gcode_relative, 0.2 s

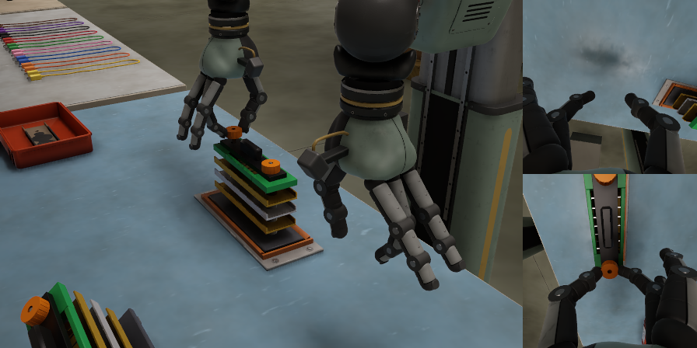R 427 8 149, 0 1 -100, 100 2 0, 20, tips 0 -20 144, 23 78 145, 0 18 146, -23 78 145. L 459 370 148, 0 0 -100, 16 -99 0, 44, tips 0 32 145, 23 -103 129, 0 -30 147, -23 -101 131. Base. Camera 813 776 488, -44 -78 -45, -87 50 -1

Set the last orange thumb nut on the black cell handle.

T1 G91 G1 X-0.7 Y0.2 Z-4.9 A0.0 B0.0 C0.0 S5.0
T2 G91 G1 X0.0 Y0.0 Z0.0 A0.0 B0.0 C0.0 S45.1
